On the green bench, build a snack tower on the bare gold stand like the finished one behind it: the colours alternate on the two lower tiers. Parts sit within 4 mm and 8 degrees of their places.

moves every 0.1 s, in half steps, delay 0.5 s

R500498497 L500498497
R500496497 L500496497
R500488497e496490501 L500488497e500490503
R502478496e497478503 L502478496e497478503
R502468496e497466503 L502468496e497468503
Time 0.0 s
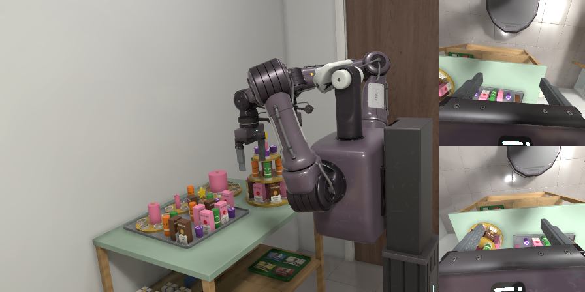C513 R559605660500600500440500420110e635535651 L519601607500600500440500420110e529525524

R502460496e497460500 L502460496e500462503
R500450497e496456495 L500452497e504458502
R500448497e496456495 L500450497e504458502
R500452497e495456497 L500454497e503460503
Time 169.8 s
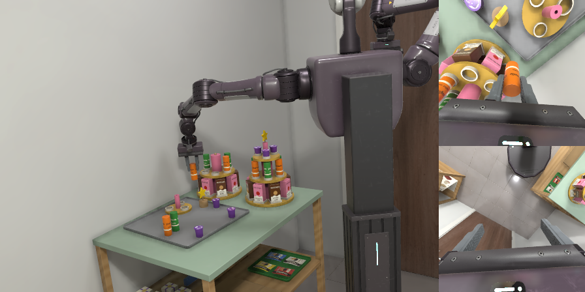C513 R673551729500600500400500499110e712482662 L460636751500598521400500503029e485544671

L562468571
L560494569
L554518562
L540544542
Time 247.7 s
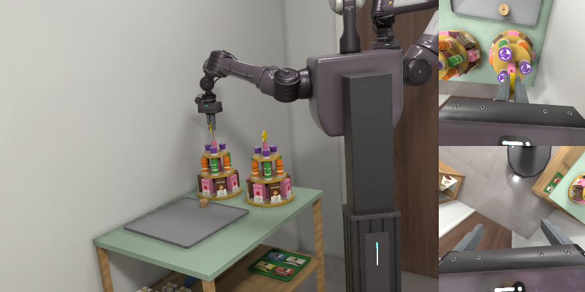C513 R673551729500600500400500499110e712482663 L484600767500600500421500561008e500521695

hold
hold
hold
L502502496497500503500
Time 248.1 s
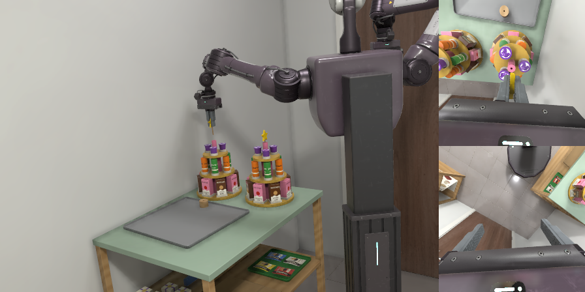C513 R673550729500600500400500499110e712482663 L484595767500600500421500561008e501519695

L502504496494500505500
L505502496494500505500
L505498496494500505500
L503496497494500505500
L503496497494500505500
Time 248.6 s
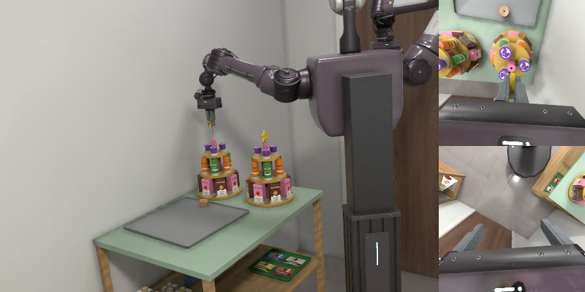C513 R672550729500600500400500499110e712482663 L484595767500600499421500561008e501519695

L502498496494500505500
L502498496494500505500
L503500497497500505500
L505500496498500504500
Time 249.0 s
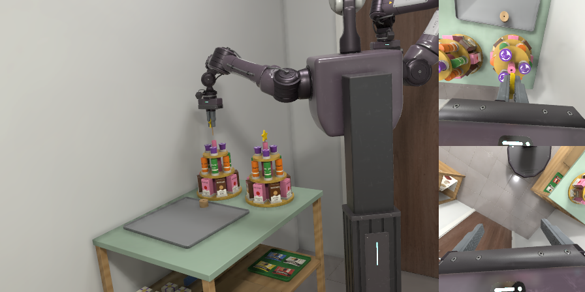C513 R673551729500600500400500499110e712482663 L484596767496600494421500561008e504519699

L503504495497500503500
L502508496497500503500
L502510496
L503506497498500501500
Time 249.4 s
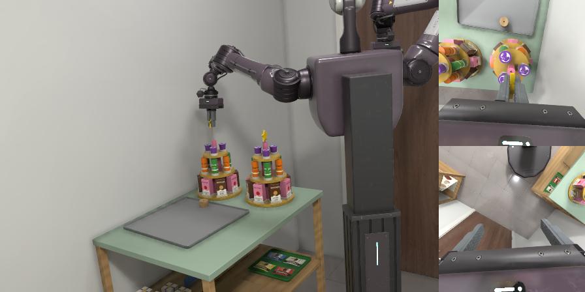C513 R673551729500600500400500499110e712482662 L484596767492599490421500561008e508517702

L503506497
L502508496
L502508496
L502508496
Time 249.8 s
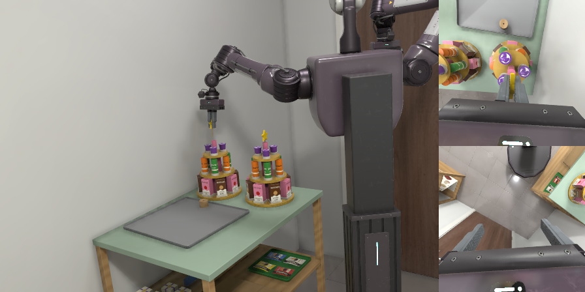C513 R673551729500600500400500499110e712482662 L484598767490599488421499561008e509518704

L502508496
L503510497
L503510497
L502508496
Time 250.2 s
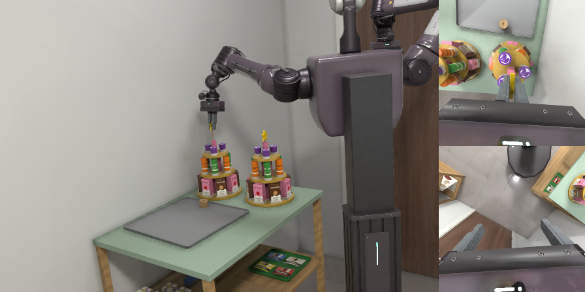C513 R673551729500600500400500499110e712482662 L484600767490599487421500561008e510519704

L502510496
L502498496
L500496497
hold
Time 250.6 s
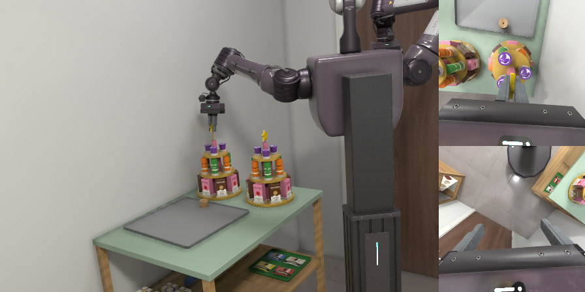C513 R673550729500600500400500499110e712482662 L484602767490599487421500561008e509520705

hold
hold
hold
hold
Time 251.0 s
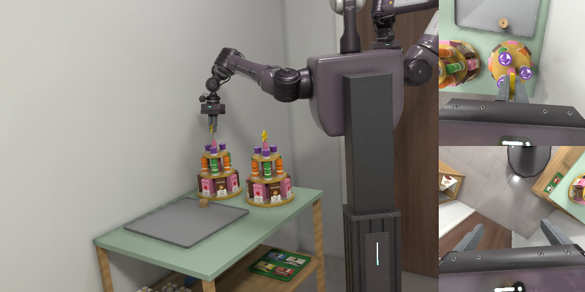C513 R673551729500600500400500499110e712482663 L485603767490599487421499561008e509520705

L502500496
L502502496
L502506496
L502510496
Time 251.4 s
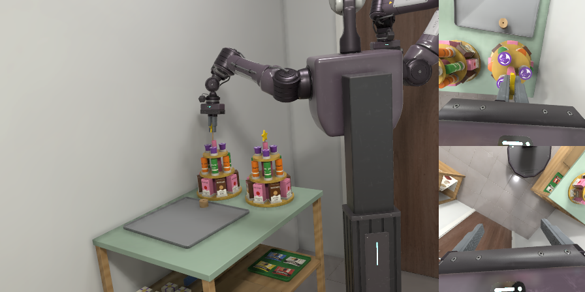C513 R673551729500600500400500499110e712482662 L484603767490599487421500561008e509520705

L502512496
L500514497
L500516497
L500498497
hold
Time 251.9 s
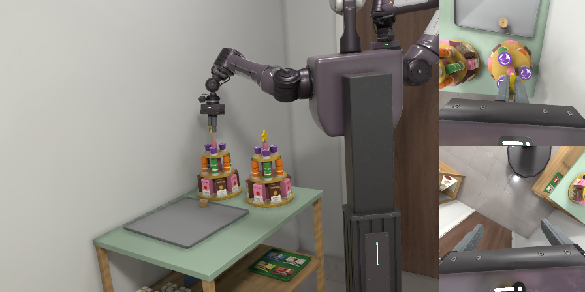C513 R673550729500600500400500499110e712482663 L485603767490599487421499561008e509521705

hold
hold
hold
hold
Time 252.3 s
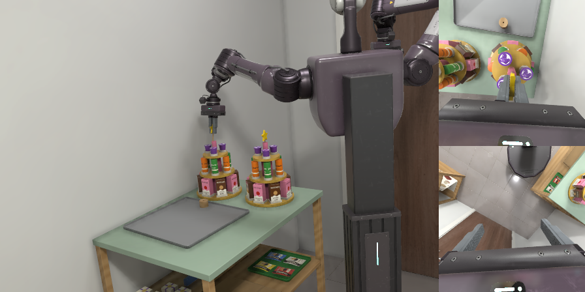C513 R673551729500600500400500499110e712482663 L485605767490599488421499561008e509521705

hold
L500498497
L500496497
L502498499503500497500
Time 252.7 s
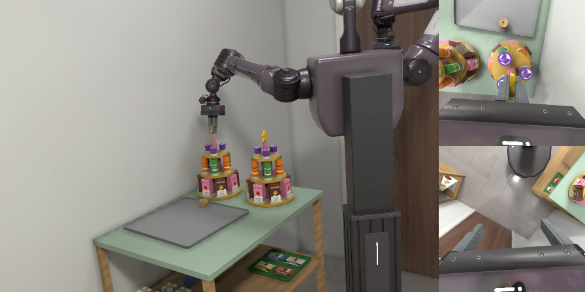C513 R673551729500600500400500499110e712482663 L485604767490599487421500561008e509521705

L503498497506500495500
L503498497508500493500
L503498497508500493500
L503498500508500493500
L503498500507500496500
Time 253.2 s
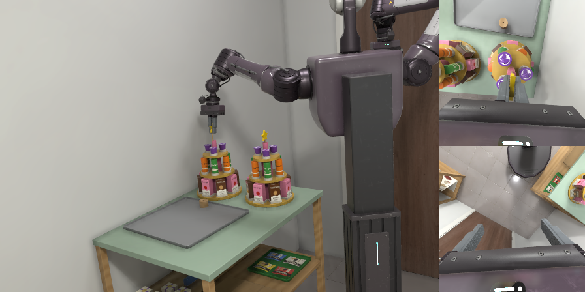C513 R673551729500600500400500499110e712482663 L484604767490599487421500561008e508521704

L504500499507500496500
L503500497508500493500
L503500497508500493500
L502498499508500493500
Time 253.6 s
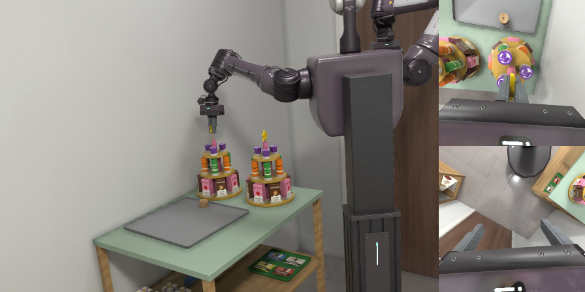C513 R673550729500600500400500499110e712482663 L484604767495600493420500561008e505521700

L502498499506500495500
L502500499506500495500
L504504499
L503506497
